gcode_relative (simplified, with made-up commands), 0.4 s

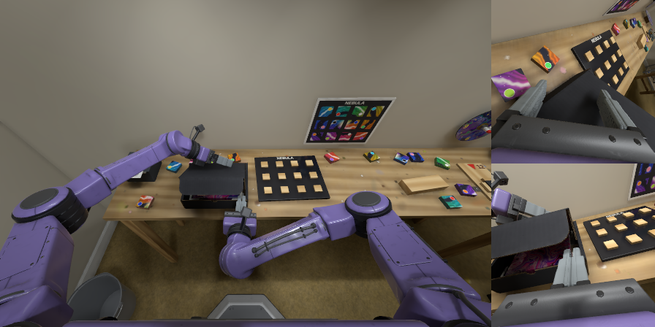R 446 13 100, 95 -3 -31, -4 -100 -3, 4. L 633 93 95, 21 -72 -66, -66 -60 45, 90. Base. Head 0 50. Camera 127 0 680, 64 0 -77, 0 -100 0

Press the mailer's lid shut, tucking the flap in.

T1 G91 G1 X-27.5 Y56.2 Z34.1 A-0.9 B17.5 C10.3 S0.0
T2 G91 G1 X1.5 Y0.0 Z-7.2 A0.3 B0.1 C-0.3 S90.0
